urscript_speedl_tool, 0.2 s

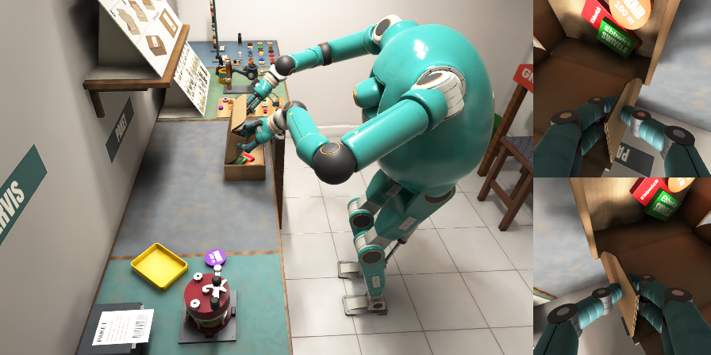R -95 688 1212, -70 64 -33, 14 -33 -93, 0, tips 0 -7 144, 12 7 146, -12 7 146. L -84 692 1017, -72 64 27, -5 34 -94, 0, tips 0 6 144, 12 -8 147, -12 -8 146. Base. Camera 838, 0 63 77, 100 0 0

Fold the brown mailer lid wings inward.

speedl(in_tool([0.044, -0.003, -0.006, -0.09, -0.41, -0.18]), a=5) # right
rq_move(255) # right
set_thumb([0.000, 0.000, 0.000]) # right
set_index([0.000, 0.000, 0.000]) # right
set_middle([0.000, 0.000, 0.000]) # right
speedl(in_tool([0.047, 0.011, -0.001, 0.08, -0.41, 0.19]), a=5) # left
rq_move(255) # left
set_thumb([0.000, 0.000, 0.000]) # left
set_index([0.000, 0.000, 0.000]) # left
set_middle([0.000, 0.000, 0.000]) # left
set_base([0.000, 0.000, 0.00])
